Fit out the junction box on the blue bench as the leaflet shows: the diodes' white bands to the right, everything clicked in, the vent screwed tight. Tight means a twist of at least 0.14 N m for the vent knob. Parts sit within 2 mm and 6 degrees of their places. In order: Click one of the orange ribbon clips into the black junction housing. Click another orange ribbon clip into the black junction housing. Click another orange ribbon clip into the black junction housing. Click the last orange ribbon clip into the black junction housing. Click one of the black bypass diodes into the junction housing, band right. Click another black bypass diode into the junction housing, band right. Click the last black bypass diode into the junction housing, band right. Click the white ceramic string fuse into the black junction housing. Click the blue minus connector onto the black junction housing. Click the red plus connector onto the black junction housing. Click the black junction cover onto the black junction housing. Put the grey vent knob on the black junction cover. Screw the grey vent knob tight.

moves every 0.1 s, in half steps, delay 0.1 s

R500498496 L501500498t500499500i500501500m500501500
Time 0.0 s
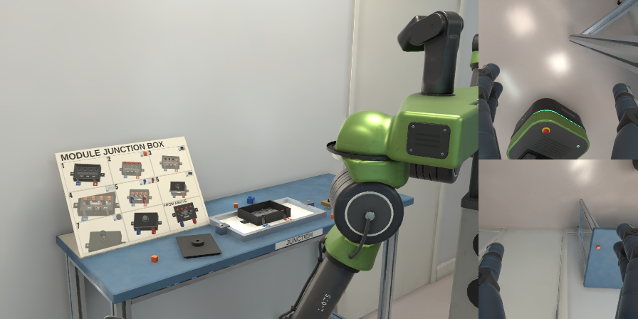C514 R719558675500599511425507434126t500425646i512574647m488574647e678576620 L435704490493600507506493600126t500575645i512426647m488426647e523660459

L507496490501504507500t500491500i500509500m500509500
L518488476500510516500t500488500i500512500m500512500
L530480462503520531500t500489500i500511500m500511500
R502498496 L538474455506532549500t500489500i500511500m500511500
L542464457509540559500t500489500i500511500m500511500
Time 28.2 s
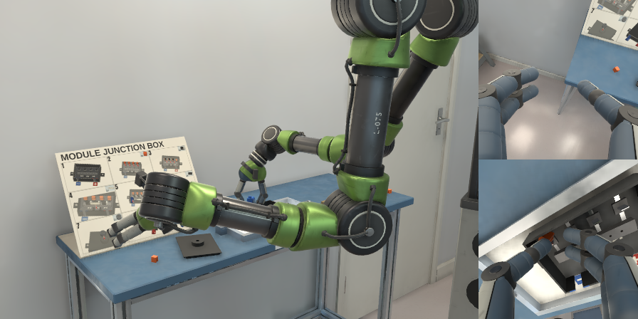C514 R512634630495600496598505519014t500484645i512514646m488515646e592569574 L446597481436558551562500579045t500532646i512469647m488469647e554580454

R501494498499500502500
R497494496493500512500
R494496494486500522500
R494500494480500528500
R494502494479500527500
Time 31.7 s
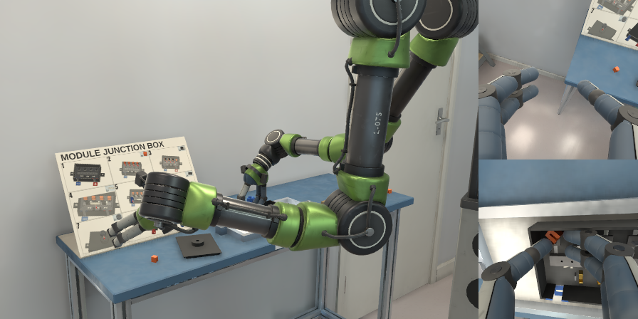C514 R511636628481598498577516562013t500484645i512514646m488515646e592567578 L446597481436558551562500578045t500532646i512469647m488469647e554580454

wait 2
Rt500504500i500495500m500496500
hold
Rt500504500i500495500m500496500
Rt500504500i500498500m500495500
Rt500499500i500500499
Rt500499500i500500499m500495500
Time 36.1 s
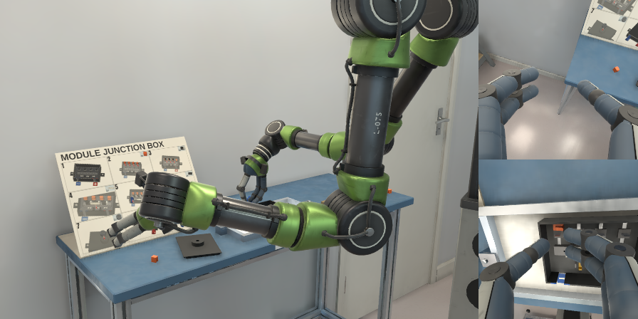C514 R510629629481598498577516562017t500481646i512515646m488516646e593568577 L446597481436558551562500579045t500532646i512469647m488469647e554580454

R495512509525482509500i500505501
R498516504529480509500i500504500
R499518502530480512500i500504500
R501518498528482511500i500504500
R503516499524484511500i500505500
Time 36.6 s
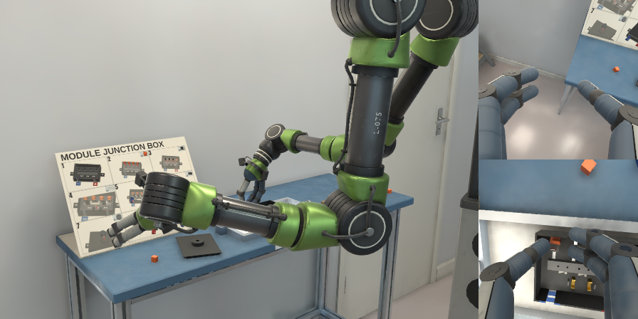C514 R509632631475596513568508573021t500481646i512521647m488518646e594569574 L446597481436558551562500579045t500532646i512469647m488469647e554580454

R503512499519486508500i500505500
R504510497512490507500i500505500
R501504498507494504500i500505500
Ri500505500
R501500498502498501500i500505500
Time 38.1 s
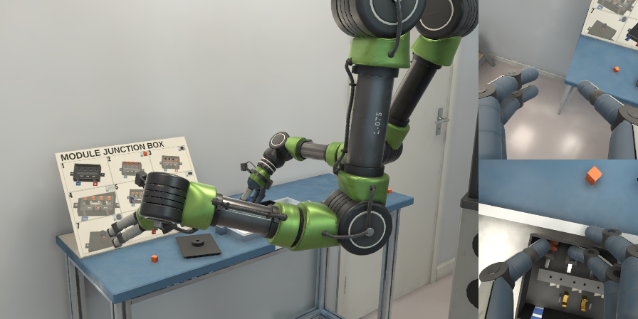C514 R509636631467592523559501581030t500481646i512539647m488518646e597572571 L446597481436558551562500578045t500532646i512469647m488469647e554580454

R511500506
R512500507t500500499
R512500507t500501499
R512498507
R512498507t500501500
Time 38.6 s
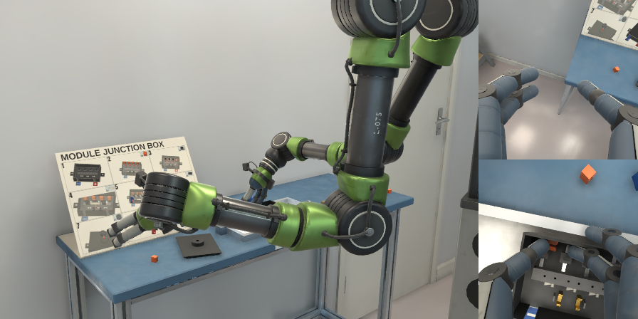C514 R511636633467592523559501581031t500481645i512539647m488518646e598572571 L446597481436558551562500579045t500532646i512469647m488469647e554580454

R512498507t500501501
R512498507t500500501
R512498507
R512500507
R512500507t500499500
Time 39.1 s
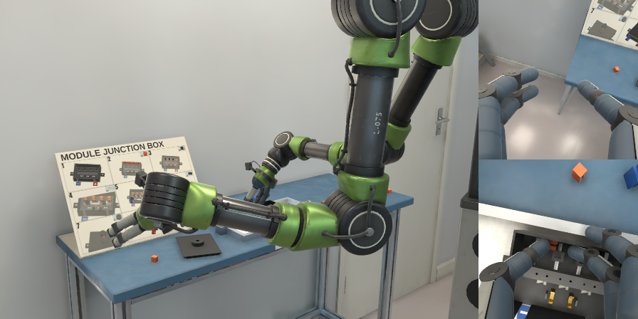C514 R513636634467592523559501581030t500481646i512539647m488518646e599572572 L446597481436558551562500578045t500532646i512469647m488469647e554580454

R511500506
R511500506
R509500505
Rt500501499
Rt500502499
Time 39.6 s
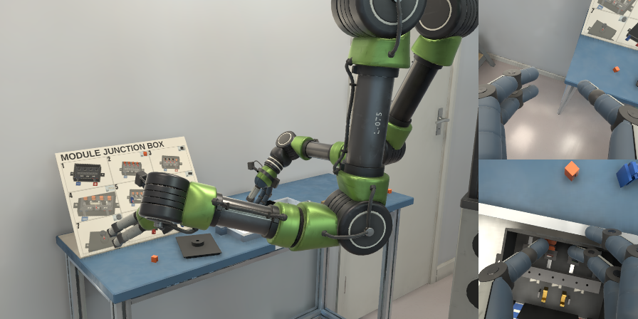C514 R515636636467592523559501581031t500480646i512539647m488518646e599572572 L446597481436558551562500579045t500532646i512469647m488469647e554580454

Rt500502499
Rt500502500
hold
Rt500500502
Rt500499502
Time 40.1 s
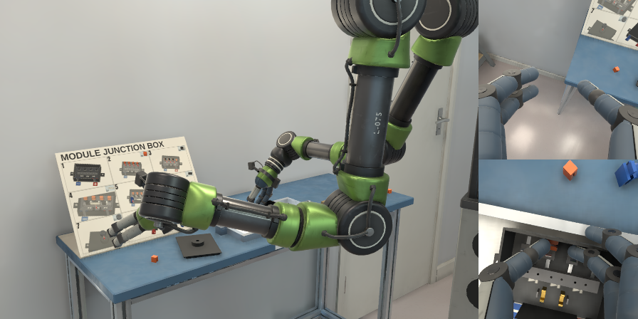C514 R515636636467592523559501581029t500482645i512539647m488518646e599572572 L446597481436558551562500578045t500532646i512469647m488469647e554580454

Rt500498502
R500496500501500498500t500496501
R499494497504500493500t500496500
R496494495508498486500t500497499
R490492493512496482500t500497499
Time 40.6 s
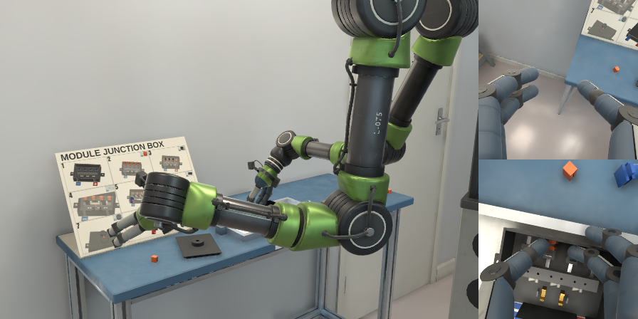C514 R515636636468592523559500581032t500479647i512539647m488518646e599572572 L446597481436558551562500579045t500532646i512469647m488469647e554580454

R490494490514494478500t500502499
R490496490514494478500
R495502493509496484500
R497506496t500502500
R502510501
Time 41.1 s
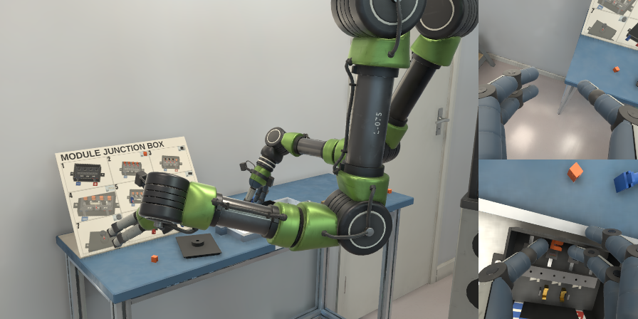C514 R513635634481593531555484582032t500480646i512539647m488518646e595571571 L446597481436558551562500579045t500532646i512469647m488469647e554580454

R502512501
R503510499
R503508499m500500501
hold
R501500498
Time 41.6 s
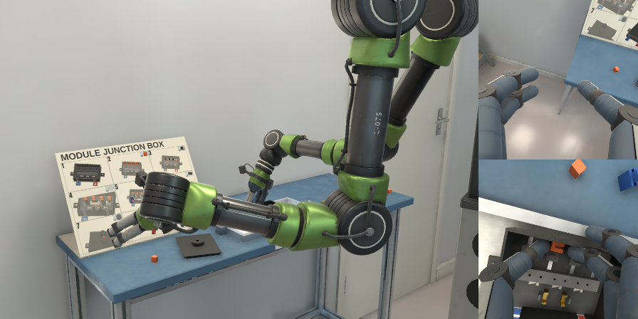C514 R513638635482593531555484582030t500481646i512539647m488518646e595571572 L446597481436558551562500579045t500532646i512469647m488469647e554580454

Rm500499500
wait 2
Rt500503501m500497501
hold
Rt500503501m500497500
Rt500503501m500495499
Rt500504501m500495499
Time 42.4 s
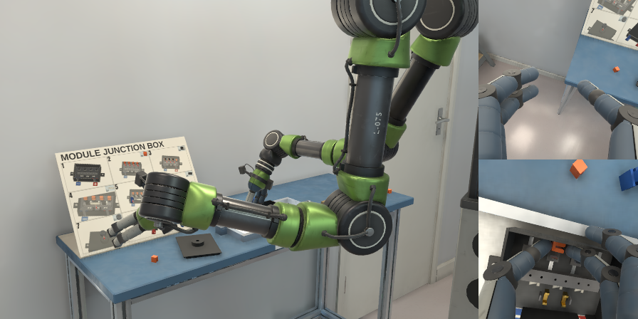C514 R513638634482593531555484582026t500484647i512539647m488515648e595571572 L446597481436558551562500579045t500532646i512469647m488469647e554580454

Rt500505499m500495499
Rt500508497
Rt500508497m500495499
Rt500508497
Rt500507497m500494498
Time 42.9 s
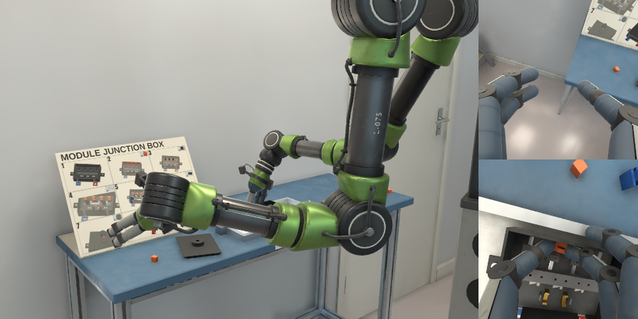C514 R513638634482593531555484582021t500488646i512539647m488514648e595571572 L446597481436558551562500579045t500532646i512469647m488469647e554580454

hold
Rt500505497
hold
hold
R502496501
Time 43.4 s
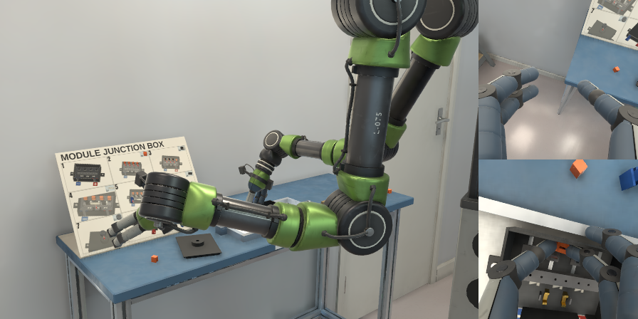C514 R513638634482593531555484582020t500490645i512539647m488515648e595571572 L446597481436558551562500579045t500532646i512469647m488469647e554580454

R503494499
R503488499
R503484499
R503480499
R504474497
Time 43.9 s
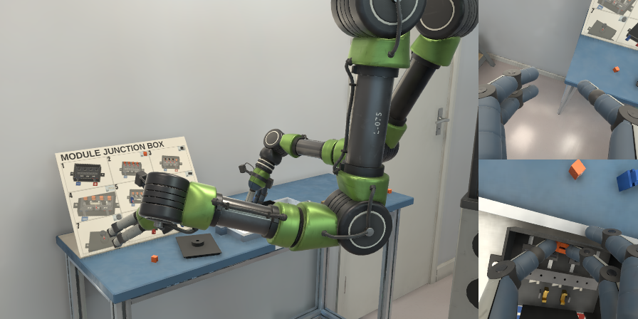C514 R514636635482593531555484582020t500490645i512539647m488515648e595571571 L446597481436558551562500578045t500532646i512469647m488469647e554580454

R503458499
R510446503500498500500
R538446527501492498500
R573456553502486496500
R605474580500480496500
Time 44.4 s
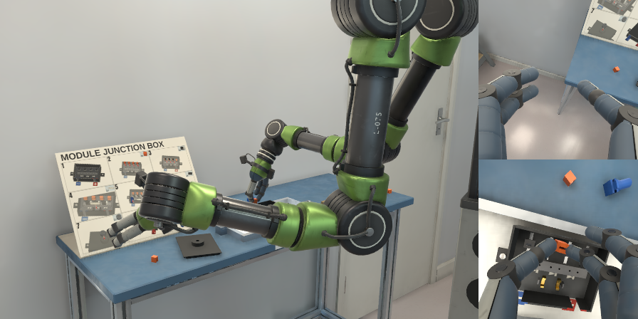C514 R515628635481593531554483583020t500490645i512539647m488515648e596571571 L446597481436558551562500579045t500532646i512469647m488469647e554580454

R619488592500478496500
R626500595501478494500
R627506596503478495500
R628512595504476493500
R627516596503476495500
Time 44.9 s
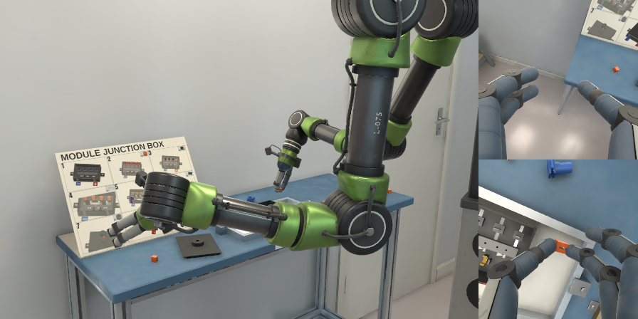C514 R539625654479594529540481590020t500490645i512539647m488515648e602570580 L446597481436558551562500578045t500532646i512469647m488469647e554580454

R627522594503476495500
R626526596503478495500
R621532591504478493500
R612536583504480493500
R592538566503482495500
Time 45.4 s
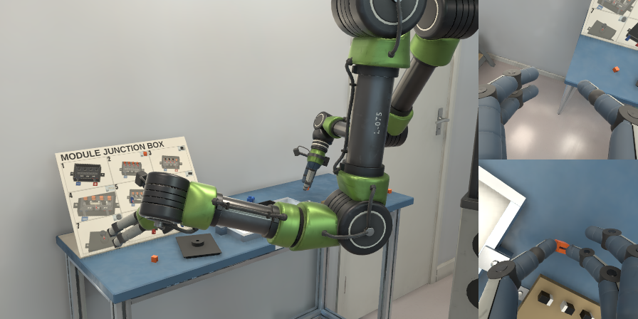C514 R566631675477594527522478595020t500490645i512539647m488515648e608563595 L446597481436558551562500578045t500532646i512469647m488469647e554580454

R567534548502486496500
R544524528
R525516516504496497500
R513508505503498499500
hold
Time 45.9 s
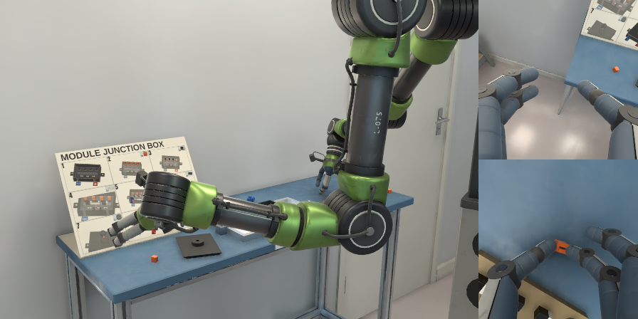C514 R580638686477594526513477596020t500490645i512539647m488515648e611552608 L446596481436558551562500578045t500532646i512469647m488469647e554580454

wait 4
R499498497
hold
R499498497
hold
hold
R501502498
R502506496
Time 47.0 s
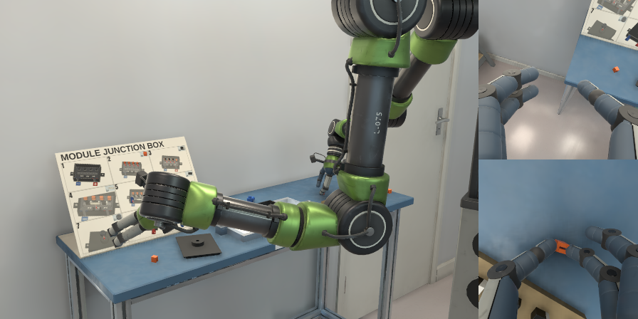C514 R581638687477594526512476596020t500490645i512539647m488515648e611552609 L446597481436558551562500579045t500532646i512469647m488469647e554580454

R502508496
R501508498
hold
hold
hold
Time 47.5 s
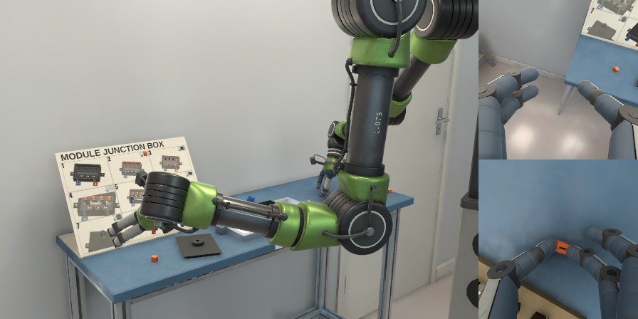C514 R581640687477594526512476596020t500490645i512539647m488515648e611551610 L446596481436558551562500579045t500532646i512469647m488469647e554580454

hold
Rt500500501m500496499
Rt500499500m500499500
Rt500499500i500501500m500502500
R500498496i500499500
R500496496t500499500i500497500
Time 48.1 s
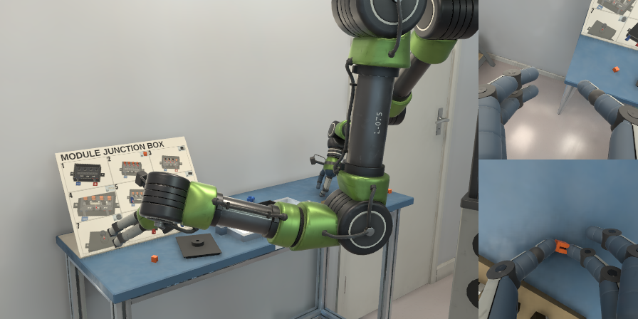C514 R581640687477594526512476596022t500489645i512539647m488517648e611550610 L446597481436558551562500578045t500532646i512469647m488469647e554580454

R500492496i500495500
R501488498i500494500m500499500
R501480498i500493500
R501474498i500493500
R502468496i500493500
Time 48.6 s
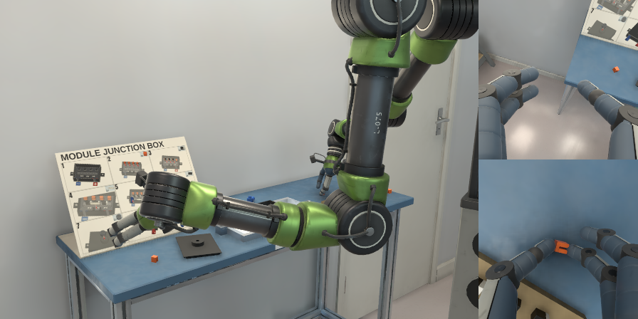C514 R581638687477594526512476596019t500488645i512532647m488517648e611552609 L446596481436558551562500579045t500532646i512469647m488469647e554580454

R502472496i500493500
Ri500493500
Ri500493500
hold
hold
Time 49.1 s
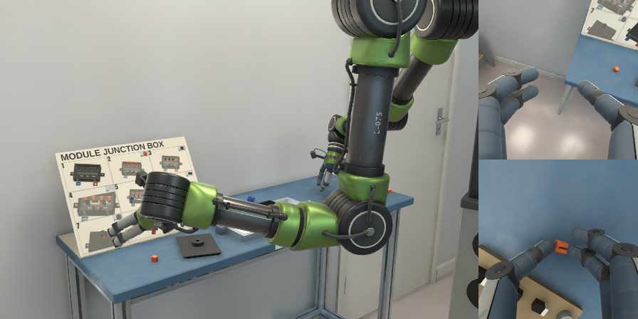C514 R581634686477594526512476596014t500488645i512522647m488517648e611554607 L446597481436558551562500579045t500532646i512469647m488469647e554580454

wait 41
R499504497
R499512497
R501518498
R501520498
R501518498
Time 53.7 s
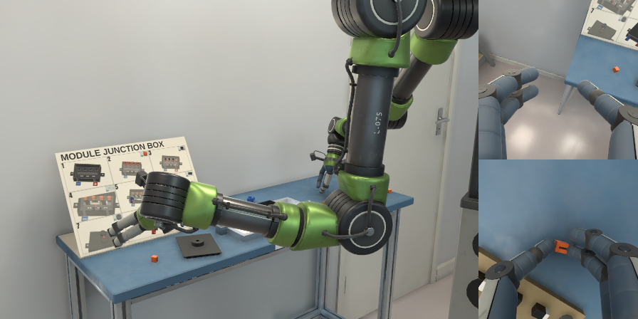C514 R581637686477594526512476596013t500488645i512520647m488517648e611553608 L446597481436558551562500579045t500532646i512469647m488469647e554580454

R501516498
R501510498
R502506496
R502502496
hold
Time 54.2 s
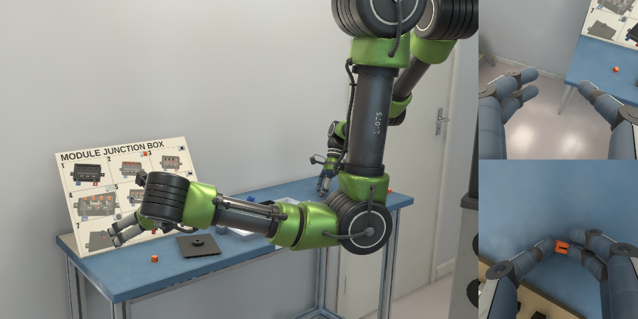C514 R581640687477594526512476596013t500488645i512520647m488517648e611551610 L446597481436558551562500578045t500532646i512469647m488469647e554580454

hold
hold
Rt500498500i500502500m500501499
Rt500496500i500503500m500503499
Rt500495500
hold
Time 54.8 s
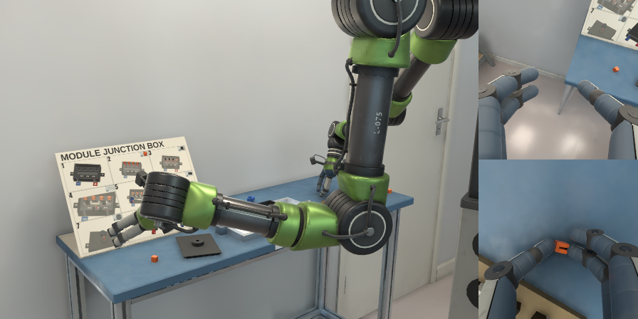C514 R581640687477594526512476596016t500487644i512522647m488518648e611551610 L446597481436558551562500579045t500532646i512469647m488469647e554580454

Rt500496501
Rt500496501
hold
hold
hold
hold
Rt500497502
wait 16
Rt500498501
hold
hold
hold
Rt500497500
hold
hold
hold
hold
Rt500498501
hold
Rt500498502
hold
hold
hold
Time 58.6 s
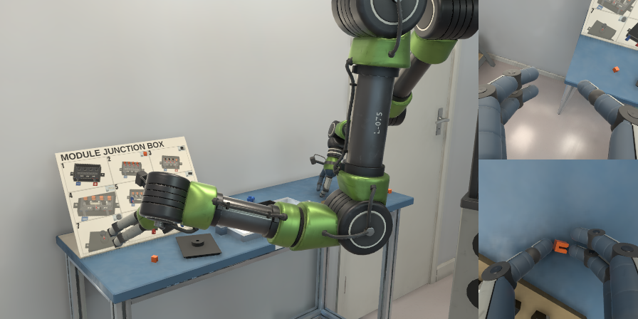C514 R581640686477594526512476596019t500485645i512523647m488520647e611551610 L446596481436558551562500579045t500532646i512469647m488469647e554580454

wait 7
Rt500497500
hold
hold
Rt500497501
hold
hold
R499488497t500495501i500497499m500498499
R499478497500502500500t500496501i500495499
R501476498505518507500t500497501i500495500
R502482496509538516500t500500501
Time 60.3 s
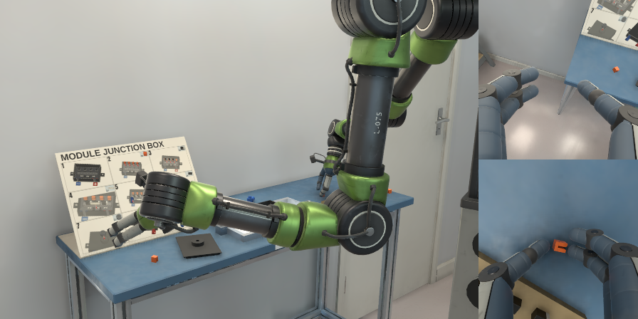C514 R581638687477594527513476596021t500481645i512520646m488518647e611552609 L446597481436558551562500579045t500532646i512469647m488469647e554580454

R501490494518560526500t500501500
R499490493524572531500
R500492491528580531500
R500492491534584530500
R498494492537586525500
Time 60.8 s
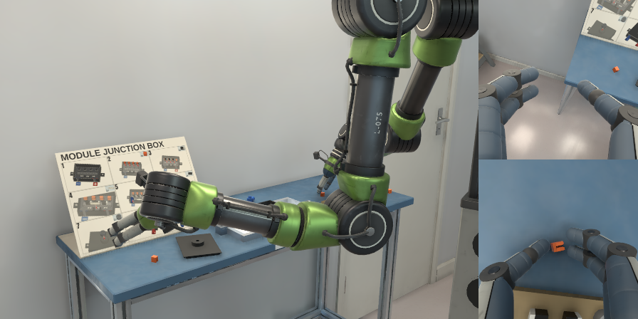C514 R581636686479584550559470575019t500481646i512517647m488518647e616567590 L446596481436558551562500579045t500532646i512469647m488469647e554580454

R495494493541586520500
R496494495542586514500
R497496496545584509500
R496496498544578503500
R494496499538568500500
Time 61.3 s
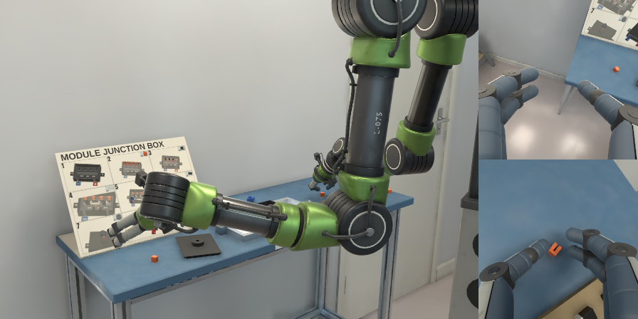C514 R581635686512564576593465514019t500482646i512517647m488518647e617576567 L446597481436558551562500579045t500532646i512469647m488469647e554580454

R491494500530552498500
R490494501524538497500
R493496501517526498500
R497498501513518498500
hold
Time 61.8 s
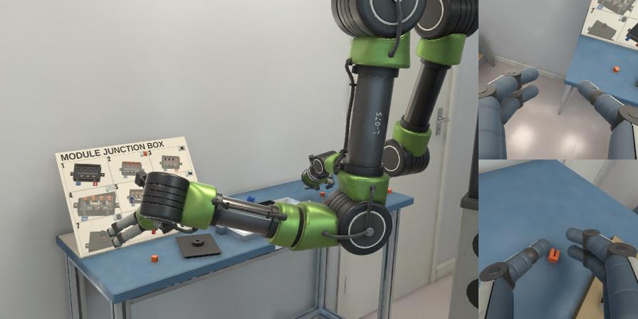C514 R580634687539548578591465476019t500482646i512517647m488518647e613577565 L446597481436558551562500579045t500532646i512469647m488469647e554580454

R501498498503504499500
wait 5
R503498499
hold
hold
R503500499
hold
